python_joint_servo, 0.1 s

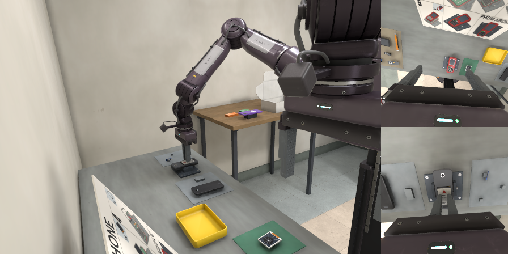R joints -20 125 -23 102 -39 24 -63, 366 -538 56, 0 0 -100, -9 -100 0, 12. L joints 133 19 -120 82 -84 41 145, 527 121 294, 0 0 -100, 0 -100 0, 110. Torso joints 731. Base. Camera 810 267 466, -48 -83 -29, -85 52 -7
right.servo_j([-0.342, 2.175, -0.408, 1.772, -0.676, 0.412, -1.097])
right.gripper.move(0.012)
left.servo_j([2.316, 0.328, -2.089, 1.430, -1.460, 0.720, 2.526])
left.gripper.move(0.110)
torso.move(0.731)
base.move(0.000, 0.000, 0.000)

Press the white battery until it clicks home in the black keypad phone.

right.servo_j([-0.347, 2.172, -0.407, 1.769, -0.674, 0.411, -1.099])
